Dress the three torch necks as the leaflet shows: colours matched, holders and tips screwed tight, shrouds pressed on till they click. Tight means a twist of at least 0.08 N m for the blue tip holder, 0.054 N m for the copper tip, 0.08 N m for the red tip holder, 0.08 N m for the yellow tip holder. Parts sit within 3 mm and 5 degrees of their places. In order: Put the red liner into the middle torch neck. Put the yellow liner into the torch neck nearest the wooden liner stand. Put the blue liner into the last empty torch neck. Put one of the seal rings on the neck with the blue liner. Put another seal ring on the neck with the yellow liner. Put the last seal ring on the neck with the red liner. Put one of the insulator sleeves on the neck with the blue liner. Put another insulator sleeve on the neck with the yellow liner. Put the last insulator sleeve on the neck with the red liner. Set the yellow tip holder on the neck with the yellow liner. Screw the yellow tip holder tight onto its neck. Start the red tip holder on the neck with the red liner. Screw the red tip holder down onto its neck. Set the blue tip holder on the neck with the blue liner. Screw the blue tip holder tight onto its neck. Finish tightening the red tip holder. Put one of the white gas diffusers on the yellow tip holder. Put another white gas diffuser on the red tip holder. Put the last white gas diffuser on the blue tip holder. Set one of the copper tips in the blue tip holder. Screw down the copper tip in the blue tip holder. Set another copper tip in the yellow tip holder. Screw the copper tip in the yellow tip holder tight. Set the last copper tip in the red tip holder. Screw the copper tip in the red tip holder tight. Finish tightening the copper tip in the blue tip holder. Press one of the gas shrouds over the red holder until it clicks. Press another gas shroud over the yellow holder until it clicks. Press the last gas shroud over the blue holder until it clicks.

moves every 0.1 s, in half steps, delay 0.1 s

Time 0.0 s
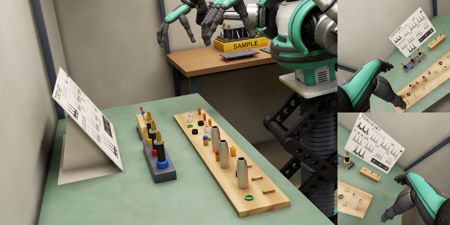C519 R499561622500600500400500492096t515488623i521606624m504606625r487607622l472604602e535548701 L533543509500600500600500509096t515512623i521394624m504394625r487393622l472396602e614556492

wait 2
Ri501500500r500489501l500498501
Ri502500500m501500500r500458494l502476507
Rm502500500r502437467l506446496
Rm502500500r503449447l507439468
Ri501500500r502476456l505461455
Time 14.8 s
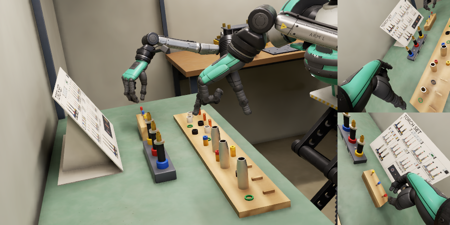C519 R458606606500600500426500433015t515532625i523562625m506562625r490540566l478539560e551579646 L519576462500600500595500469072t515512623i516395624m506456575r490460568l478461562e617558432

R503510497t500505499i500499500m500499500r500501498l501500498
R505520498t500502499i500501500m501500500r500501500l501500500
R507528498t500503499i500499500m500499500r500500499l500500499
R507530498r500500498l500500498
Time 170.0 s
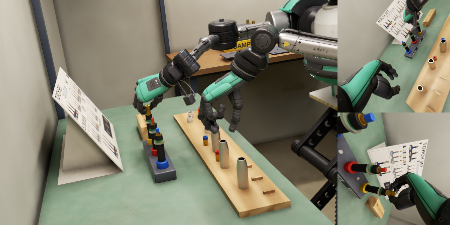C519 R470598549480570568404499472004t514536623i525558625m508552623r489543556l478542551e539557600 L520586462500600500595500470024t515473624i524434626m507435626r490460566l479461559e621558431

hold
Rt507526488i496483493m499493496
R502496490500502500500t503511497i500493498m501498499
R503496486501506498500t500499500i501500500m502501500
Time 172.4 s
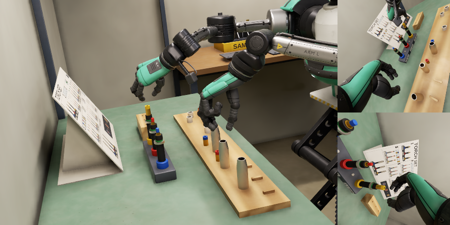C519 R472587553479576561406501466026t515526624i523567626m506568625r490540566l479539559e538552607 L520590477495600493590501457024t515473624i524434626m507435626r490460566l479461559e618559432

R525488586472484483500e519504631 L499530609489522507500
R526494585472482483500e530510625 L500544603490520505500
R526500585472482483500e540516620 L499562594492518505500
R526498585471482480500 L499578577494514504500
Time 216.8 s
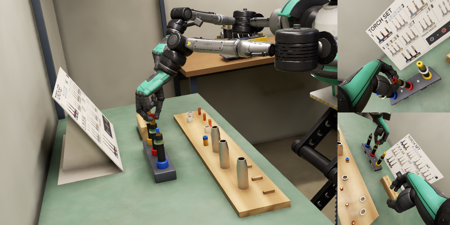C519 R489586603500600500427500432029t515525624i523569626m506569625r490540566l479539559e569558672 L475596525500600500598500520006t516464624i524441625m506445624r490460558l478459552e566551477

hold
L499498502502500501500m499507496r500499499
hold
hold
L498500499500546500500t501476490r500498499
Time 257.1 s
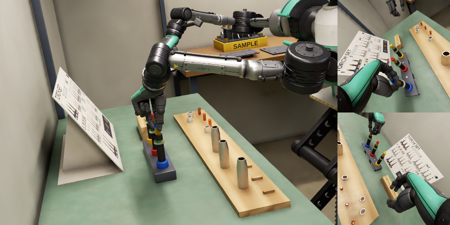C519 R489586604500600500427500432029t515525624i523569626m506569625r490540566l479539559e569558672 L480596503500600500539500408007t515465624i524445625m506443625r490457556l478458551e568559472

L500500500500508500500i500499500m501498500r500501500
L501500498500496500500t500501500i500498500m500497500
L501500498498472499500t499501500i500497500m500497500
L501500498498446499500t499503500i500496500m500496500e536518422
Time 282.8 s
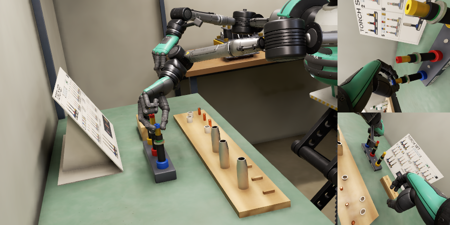C519 R489586604500600500427500432029t515525624i523569626m506569625r490540566l479539559e569558672 L479597504511571430599500515011t515467624i523440625m506442626r490460566l479460559e563547488

L503498499500502500500r500500497l501500497e501492498
L503498499500516500500t504469485i497517493m500515492r500500497e509482476
L504498500500532500500m499515492r500500497l501499498
L504498500500540500500r500500497l500500498
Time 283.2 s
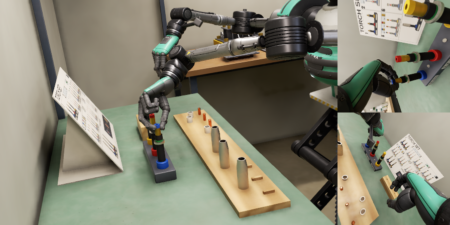C519 R489586604500600500427500432029t515525624i523569626m506569625r490540566l479539559e569558672 L479597504508571430599500510008t515464624i522441625m507443625r490460562l479460556e563545486

L504500500500540500500
L505500498500540500500t502470485r500500497l500500498
L503500497500540500500
L503500499500540500500
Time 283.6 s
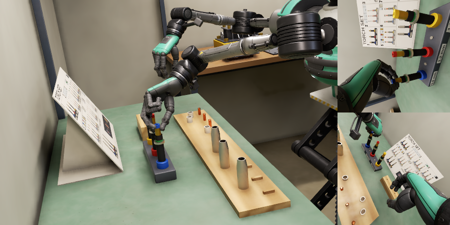C519 R489586603500600500427500432029t515525624i523569626m506569625r490540566l479539559e569558672 L480597504487571430598500482007t517463623i522439625m504444625r491460559l479460554e568543474

L504500501500542500500t501471486i498520492m501512493r499499498l500499498
L504500501500542500500e531496452
L504500501500538500500
L501500503501524498500t500472486i499521491r500498499l500499499
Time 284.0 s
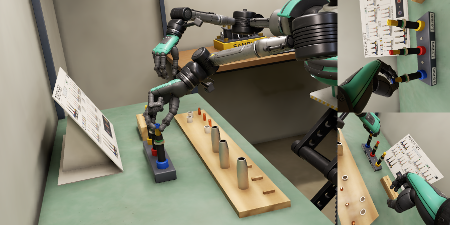C519 R489586603500600500427500432029t515525624i523569626m506569625r490540566l479539559e569558672 L480597503467570437589500454006t517463623i522439626m504445624r490460557l479459552e574543463

L500500504
hold
L505498508500502500500t503472487m501505497r500499500
Lt505471486i495521491m501505498
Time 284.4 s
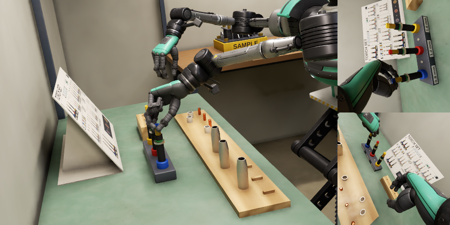C519 R489586603500600500427500432029t515525624i523569626m506569625r490540566l479539559e569558672 L479597502461570441584500445002t513462622i525440625m505450621r490458556l478458551e576542460

hold
L503498503500500500500
L505500504t507472487i490522491m500503499
Lt507473487i490521491m499506496
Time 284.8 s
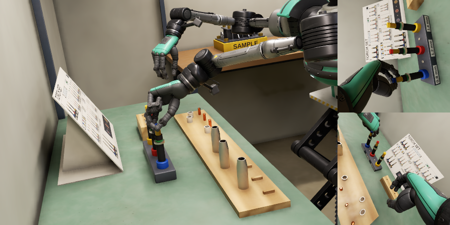C519 R488586603500600500427500432029t515525624i523569626m506569625r490540566l479539559e569558672 L478597502460570441583501445000t512460622i530441625m506452621r490457556l478458551e577543459

hold
Lt507473487i487522490
hold
Lt506479491i489517493m501504498
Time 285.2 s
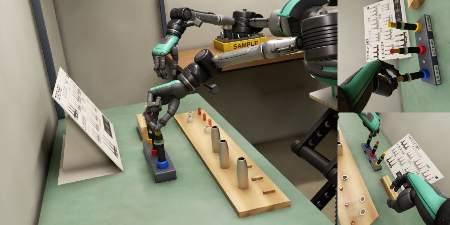C519 R489586603500600500427500432029t515525624i523569626m506569625r490540566l479539559e569558672 L478597502459570441583502445000t514460622i532442625m504453620r490457556l478458551e577543459

L508502512498504495500t502493497i497506498m500501499
L511504515498508495500t500501500i503500500m500499500
Lt500501500i505500500m500499500
Lt501501500i503499499m500498500
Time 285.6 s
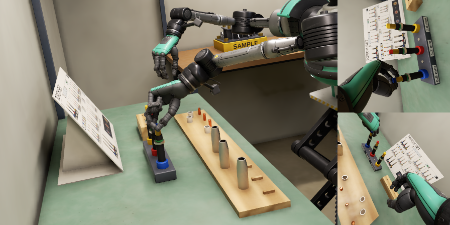C519 R489586603500600500427500432029t515525624i523569626m506569625r490540566l479539559e569558672 L479597502459570442582501443001t512462623i529439626m504453621r490457556l478458551e577543459

Lt502501500i501499499m500499499
Lt502506500i498496499m499492500r500501502l500501502
Lt503509501i496495500m500487502r500501504l500501503
Lt502508501i495497500m501486502r500503505l501502506
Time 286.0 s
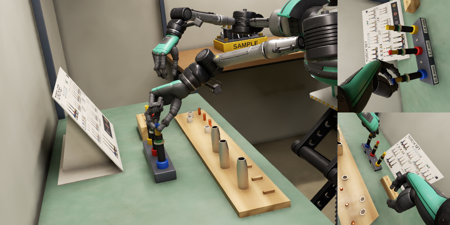C519 R489586603500600500427500432029t515525624i523569626m506569625r490540566l479539559e569558672 L479597503459570442581500442009t513465623i532437625m504446622r490458556l478458551e577543459

Lt501504501i495499500m501488502r500501506l500501504
L500498500500496500500i496501500m502496501l500500503
L498500499500492500500i497501500m502501500r500499503l500500502
Lt500499500m501503500r500500502
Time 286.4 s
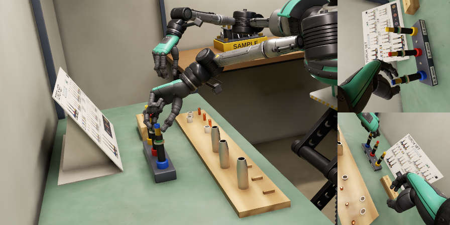C519 R489586604500600500427500432029t515525624i523569626m506569625r490540566l479539559e569558672 L480597504459570442582500442025t515472624i526434625m505431625r490460563l478460557e577543459

L500500500r500500502
Ll500500501
hold
L501498498500496500500
L498498499500484500500l501501501
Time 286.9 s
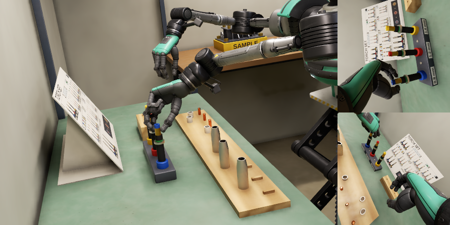C519 R489586604500600500427500432029t515525624i523569626m506569625r490540566l479539559e569558672 L480597504461570441583500444023t515472624i524435625m506434625r490459566l478460558e576543460

L497498503500470500500
L496498505500462500500
L496496505500460500500
L497496503499460502500e472500551
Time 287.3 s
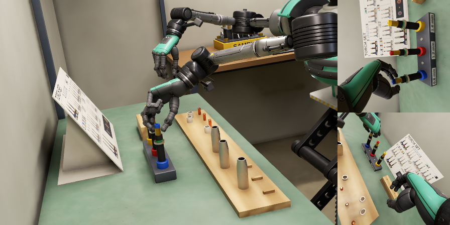C519 R489586604500600500427500432029t515525624i523569626m506569625r490540566l479539559e569558672 L480597504472571435592500461023t515472624i524435625m506434625r490460566l479461559e572543466

L495496502499460502500
L495496502500460500500
L495496502500462500500
L497496501500462500500
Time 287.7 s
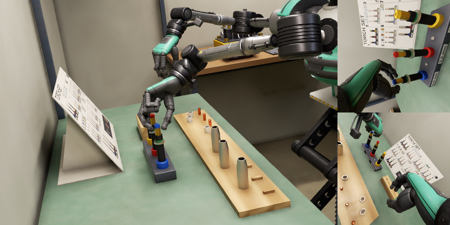C519 R489586604500600500427500432029t515525624i523569626m506569625r490540566l479539559e569558672 L479596504492571430599500489023t515472624i524435625m506434625r490460566l479461559e567544477

L496496500499464502500
L497498501499474502500
L500500500498488499500
L500498500
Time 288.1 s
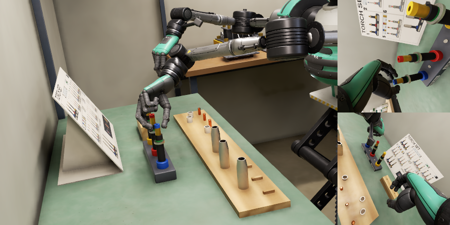C519 R489586604500600500427500432029t515525624i523569626m506569625r490540566l479539559e569558672 L479596504509571430599500514023t515472624i524435625m506434625r490460566l479461559e563547487

hold
hold
hold
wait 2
L502498501
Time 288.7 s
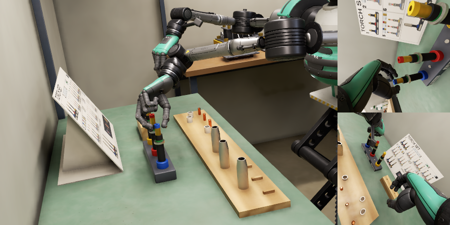C519 R489586604500600500427500432029t515525624i523569626m506569625r490540566l479539559e569558672 L479596504511571430599500515023t515472624i524435625m506434625r490460566l479461559e563547488

hold
hold
hold
L500504500
L500508500t500493499i499503500m500502500r500500499l500500499
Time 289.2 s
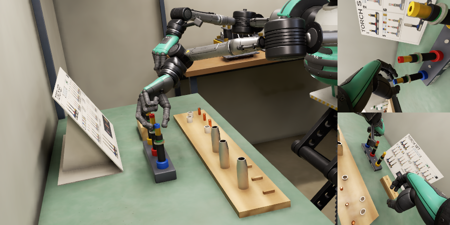C519 R489586604500600500427500432029t515525624i523569626m506569625r490540566l479539559e569558672 L479596504510571430599500515023t515472624i524435625m506434625r490460566l479461559e563547488

Lt500498500i500501500m500501500r500500501l500500501e499498504
Lt500496500i500504500m500504500l500500501
Lt500498500i500504500m500504500r500500501l500500501
Lt500497500i500504500
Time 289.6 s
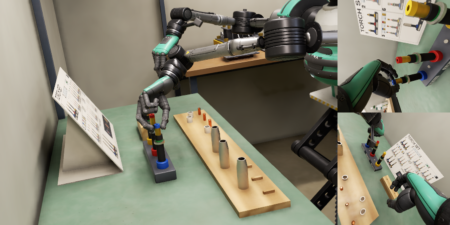C519 R489586604500600500427500432029t515525624i523569626m506569625r490540566l479539559e569558672 L479597504511571430599500515016t515468624i524438625m506437625r490460567l479461560e563547488

Lt500497500i500505500m500504500
Lt500502500i500501500m500504500
Li500499500m500504500
Lt501490497i499505498m500503498r500500499l500500499
Lt502476492i498512496m500509495r500500497l501500497
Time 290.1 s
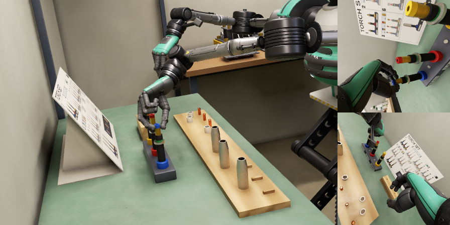C519 R489586604500600500427500432029t515525624i523569626m506569625r490540566l479539559e569558672 L479597505510571430599500515013t515468624i524440625m506441625r490460567l479461560e563546488

L503500499500502500500t503474490i498513495m499510494
L504500500500516500500t503477491r500500497l501500497
L504500500500530500500m499511495r500500497l501500497
L506500500500538500500r500500497
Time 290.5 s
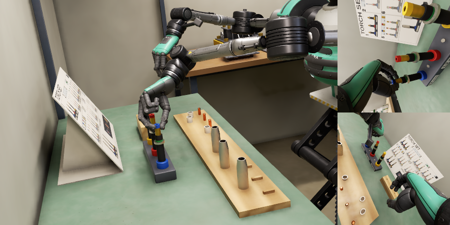C519 R489586604500600500427500432029t515525624i523569626m506569625r490540566l479539559e569558672 L479597504505571429600500507008t515464624i524442625m505441624r490460563l479461557e563546486

L507500498500540500500t502476490i497513495r500500497l500500498
L505500498502540501500t502474488i496515494m500513493r500500497l500500498e526486442
L505500498503540499500t502471487i496517493m500515492l500500498
L505500498501540498500t501471486i496518492m499516491r500499497l500499498
